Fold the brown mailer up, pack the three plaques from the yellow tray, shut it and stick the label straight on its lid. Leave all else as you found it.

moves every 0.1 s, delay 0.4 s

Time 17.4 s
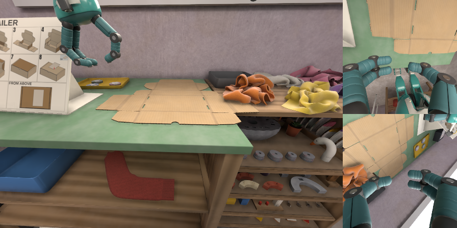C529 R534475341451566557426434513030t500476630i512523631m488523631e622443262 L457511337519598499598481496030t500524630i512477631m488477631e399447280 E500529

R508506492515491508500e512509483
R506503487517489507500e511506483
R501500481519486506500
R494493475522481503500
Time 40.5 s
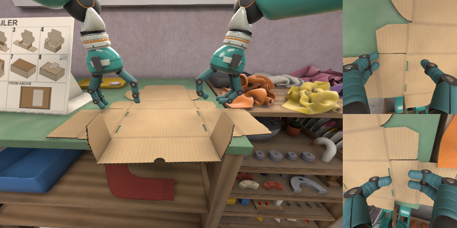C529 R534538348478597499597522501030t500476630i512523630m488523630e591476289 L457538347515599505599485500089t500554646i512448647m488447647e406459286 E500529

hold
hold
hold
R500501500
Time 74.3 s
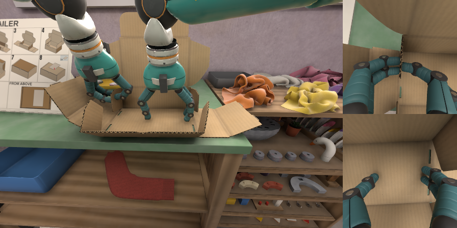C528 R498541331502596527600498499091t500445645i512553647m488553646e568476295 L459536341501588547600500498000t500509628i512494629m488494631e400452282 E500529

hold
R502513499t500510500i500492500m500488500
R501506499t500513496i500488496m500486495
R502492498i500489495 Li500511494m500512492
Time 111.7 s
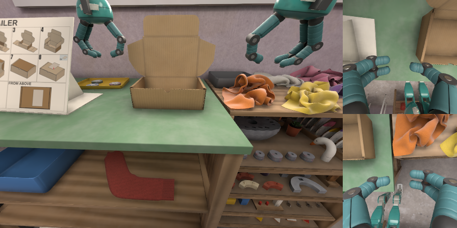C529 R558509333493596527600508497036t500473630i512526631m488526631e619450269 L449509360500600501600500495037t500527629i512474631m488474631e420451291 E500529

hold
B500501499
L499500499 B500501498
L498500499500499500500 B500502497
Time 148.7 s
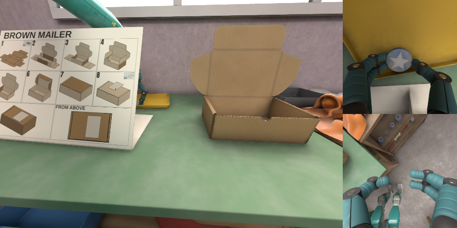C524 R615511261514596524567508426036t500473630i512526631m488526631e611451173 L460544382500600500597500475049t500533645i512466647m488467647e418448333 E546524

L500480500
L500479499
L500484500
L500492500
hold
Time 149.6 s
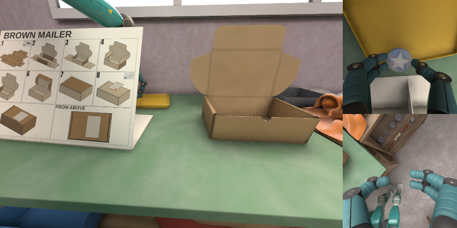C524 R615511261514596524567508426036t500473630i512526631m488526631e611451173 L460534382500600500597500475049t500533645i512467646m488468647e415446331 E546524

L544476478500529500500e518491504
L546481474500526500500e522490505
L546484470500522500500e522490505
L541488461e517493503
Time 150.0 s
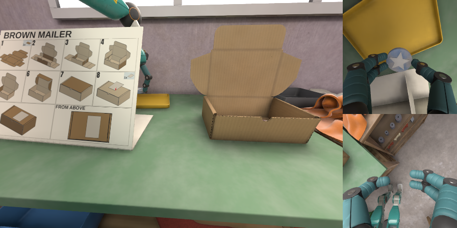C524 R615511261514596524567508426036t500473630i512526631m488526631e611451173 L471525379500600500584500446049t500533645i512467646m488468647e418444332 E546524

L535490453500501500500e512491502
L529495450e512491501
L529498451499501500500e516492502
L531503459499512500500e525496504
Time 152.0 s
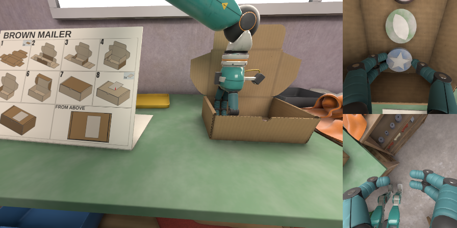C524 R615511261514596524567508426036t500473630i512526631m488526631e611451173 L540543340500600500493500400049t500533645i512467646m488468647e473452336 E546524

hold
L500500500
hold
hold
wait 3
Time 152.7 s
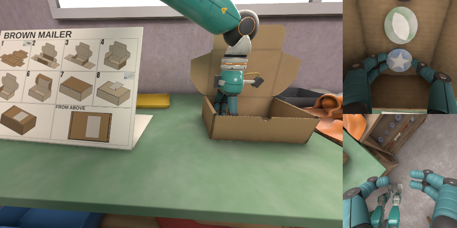C524 R615511261514596524567508426036t500473630i512526631m488526631e611452173 L540544340500600500493500400049t500533645i512467646m488468646e473452337 E546524

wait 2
Lt500492498i500506499m500506499
Lt500498500i500502500m500502500
L500501500t500501500i500499500m500499500
Lt500502500i500498500m500497500
Lt500503500i500496500m500496500
Lt500504500i500495500m500495500
Lt500507500i500490500m500490500
Li500490500m500490500
Li500491500m500490500
Li500494500
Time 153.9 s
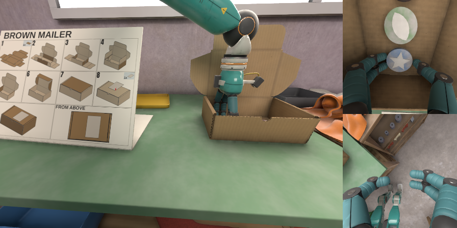C524 R615511261514596524567508426036t500473630i512526631m488526631e611451173 L540544340500600500493500400054t500536646i512465646m488466646e473452337 E546524

Li500496500
hold
L500498500m500499501
L500492500i500499501m500500501
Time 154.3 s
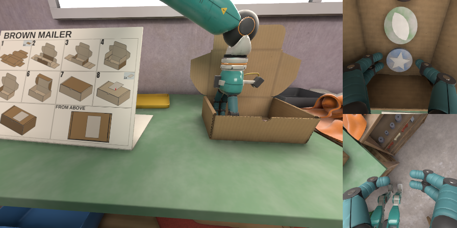C524 R615511261514596524567508426036t500473630i512526631m488526631e611452173 L540544340500600500493500400069t500542646i512456646m488456646e473452337 E546524

L500482500i500503500m500503500
L500468500i500505500m500504500
L498457498
L492454493
L486455488
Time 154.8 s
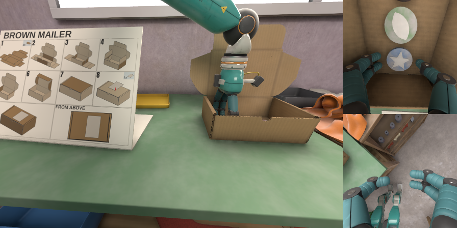C524 R615511261514596524567508426036t500473630i512526631m488526631e611451173 L540542340500600500493500400072t500543646i512453647m488454647e472450336 E546524

L485456485e480473495
L487462485
L493478490500500501500
L498493496
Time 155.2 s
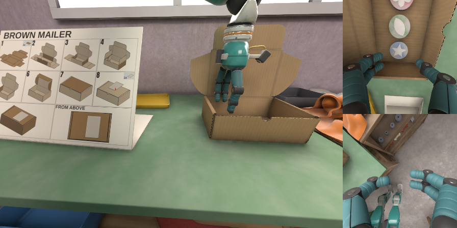C524 R615511261514596524567508426036t500473630i512526631m488526631e611451173 L538526339501600500493500400069t500543646i512457646m488457647e468443336 E546524

hold
hold
hold
B501497504
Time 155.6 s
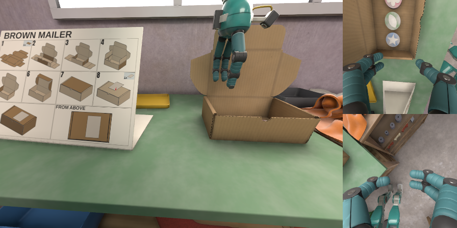C524 R615511261514596524567509426036t500473630i512526631m488526631e611452173 L533511333501600500493501400068t500543646i512457646m488457647e461435334 E546524

B503493512
B505488520
B507483528
B509479534
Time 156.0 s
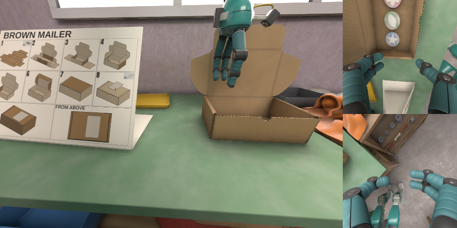C524 R615511261514596524567508426036t500473630i512526631m488526631e611451173 L533511333500600500493500400068t500543646i512457646m488457647e461434334 E546524

B511475541
B513472546
B514469551
B516467554
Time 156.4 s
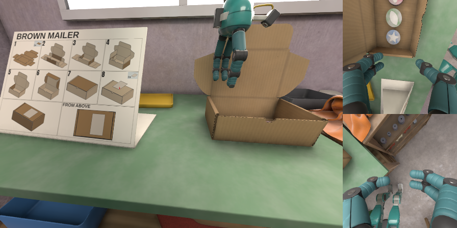C524 R615511261515596524567508426036t500473630i512526631m488526631e611451173 L533511333500600500493500400068t500543646i512457646m488457647e461435334 E546524

B517465558
B517464560
B517463562
B517464562
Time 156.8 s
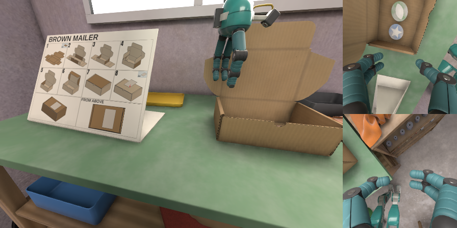C524 R615511261514596524567508426036t500473630i512526631m488526631e614451175 L533511333500600500493500400068t500543646i512457646m488457647e460435333 E546524

B517465559
B516466557
B515467555
B514470550
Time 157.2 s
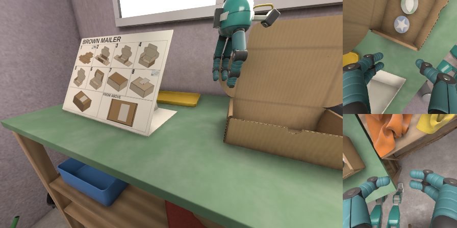C524 R615511261514596524567508426036t500473630i512526631m488526631e614451175 L533511333500600500493500400068t500543646i512457646m488457647e460435333 E546524

B513472546
B511476540
B509480533
B507485526
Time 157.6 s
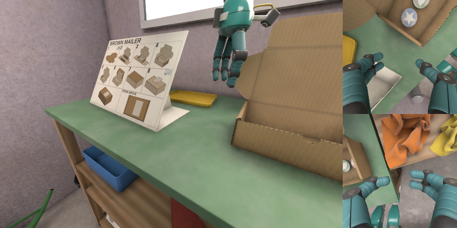C524 R615511261514596524567508426036t500473630i512526631m488526631e613451175 L533511333500600500493500400068t500543646i512457646m488457647e460435333 E546524

B504489518
B502494510
hold
hold
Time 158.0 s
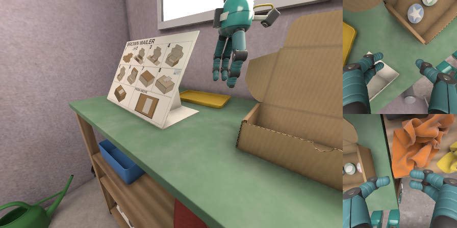C524 R615511261514596524567508426036t500473630i512526631m488526631e612451174 L533511333500600500493500400068t500543646i512457646m488457647e460434334 E546524

hold
hold
hold
hold
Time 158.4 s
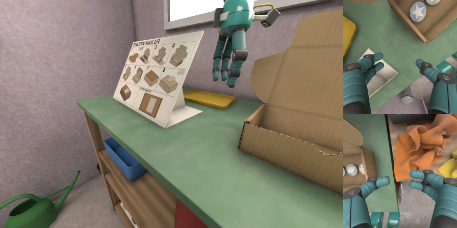C524 R615511261514596524567508426036t500473630i512526631m488526631e611451173 L533511333500600500493500400068t500543646i512457646m488457647e461435334 E546524

E487499
E460498
E425496
E394494
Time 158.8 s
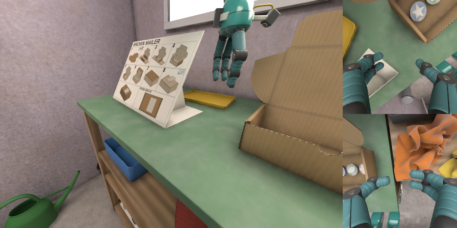C524 R615511261514596524567508426036t500473630i512526631m488526631e611451173 L533511333500600500493500400068t500543646i512457646m488457647e461434334 E546524

E376494
E375494
E392495
E424496
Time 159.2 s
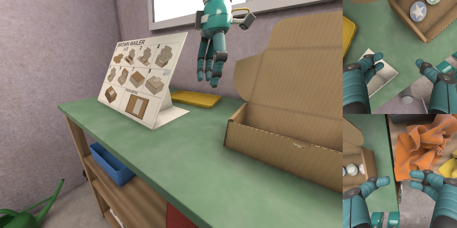C524 R607511282510596526580508440036t500473630i512526631m488526631e620452195 L513511337500600500512500401068t500543646i512457646m488457647e442435324 E535524

hold
hold
hold
hold
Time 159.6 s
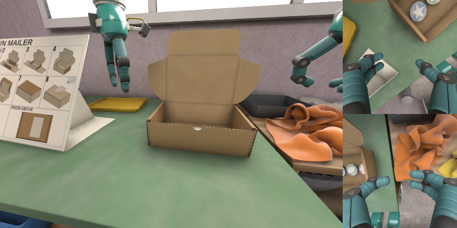C522 R568511327495596528599508487036t500473630i512526631m488526631e622452257 L459511329500600500559500419068t500543646i512457646m488457647e403435283 E506522

hold
hold
hold
Rt500498502i500502502m500502502
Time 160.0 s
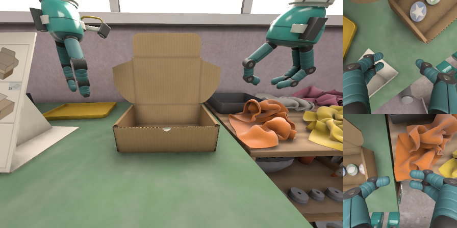C522 R558511333493596527600508497036t500473630i512526631m488526631e619452269 L450512324500600500566500425068t500543646i512457646m488457647e398435273 E500522

Rt500490509i500512510m500512510
Rt500473516i500529516m500529516
Rt500460514i500536514m500536514
Rt500466506i500530506m500530506
Rt500481500
Rt500491499i500510499m500511499
Rt500496499i500506499
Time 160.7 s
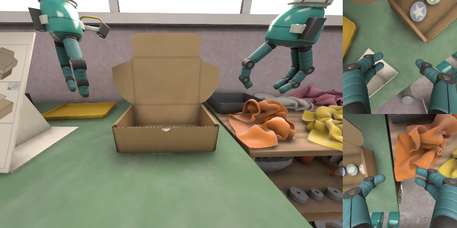C522 R558511333493596527600508497090t500447646i512553647m488553647e619452269 L450512324500600500567500425068t500543646i512457646m488457647e398435273 E500522

hold
R499494502499495501500t500511500i500491500m500490500 L499492509497500497500
R496483506498485503500t500512500i500488500m500488500 L497479524491500493500
R495474509498477505500t500511499i500489499m500490499 L496470535488501489500
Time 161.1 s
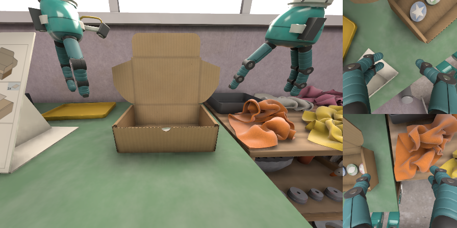C522 R558511333493596527600508497126t500426646i512572647m488572647e619452269 L450512324500600500567500425068t500543646i512457646m488457647e398435273 E500522

R494471511497473506500t500508499i500490499m500490499 L497471535493505488500
R493468512497470507500t500506500i500489500m500489500 L497475532502509488500
R492465512497468507500t500505500i500487500m500488500 L497482527512513488500
R492465513497468506500t500505500i500487500m500488500 L497489521520517489500
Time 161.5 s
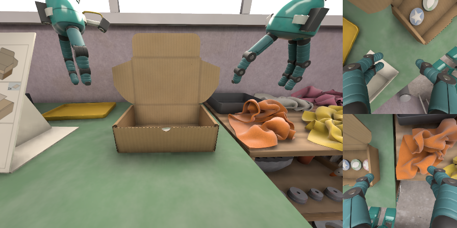C522 R556505335484596523598512516108t500437646i512562647m488563647e618452269 L448504333509599489566486426068t500543646i512457646m488457647e402438277 E500522

R490468514501470503500t500507500i500488500m500488500 L497493518524518489500
R488471515506472499500t500508500i500488500m500488500 L498494518524518489500e475504483
R487476517513475493500t500508500i500488500m500488500 L498494518525517489500
R486480518519478489500t500509500i500488500m500488500 L500494518524517489500
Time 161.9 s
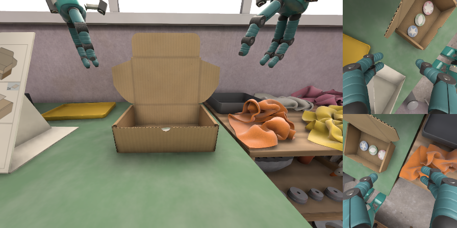C522 R553491340468595508580522556087t500444646i512548646m488549647e612451275 L448496344525597500547487413068t500543646i512457646m488457647e401440277 E500522

R485482519522480488500t500509500i500488500m500488500 L511502517516511493500
R485482519522480488500t500509500i500488500m500488500 L524509516507505497500
R486483520522480489500t500511500i500495500m500490500 L522508510
R486483520522480489500t500512500i500495500m500495500
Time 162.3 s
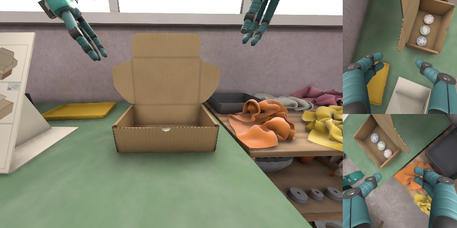C522 R548481346471595510557509582066t500453646i512535647m488537647e604448280 L447493352540589522526512404068t500543646i512457646m488457647e393442272 E500522

R481483519521482488500t500512500i500497500m500496500
R475486520519484488500t500506500i500499500m500499500e485491505 L499500499
R462493525515490489500t500503499i500495499m500495499
R450499529511497490500t500503500i500499500m500499500
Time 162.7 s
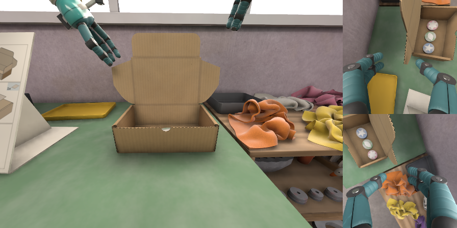C522 R542473354482592534528472592042t500465646i512524647m488524647e599444281 L454496357546584527519521404068t500543646i512457646m488457647e394447275 E500522

R442501530509500490500t500504499i500498499m500498499
R443500529509501490500t500508498i500496499m500495499
R463500518506501494500t500501500i500500501m500501500
R486500506503501498500t500504500i500498500m500498500
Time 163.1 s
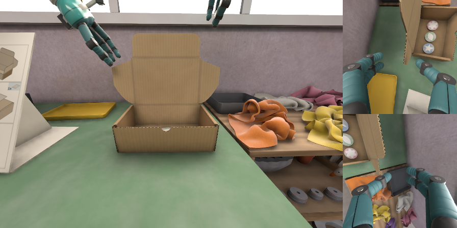C522 R529468365489584553504447585030t500473645i512521646m488520646e591440284 L454496357546584528519521404068t500543646i512457646m488457647e394447275 E500522

R501500501t500499501i500503501m500503501
hold
hold
Ri500501500
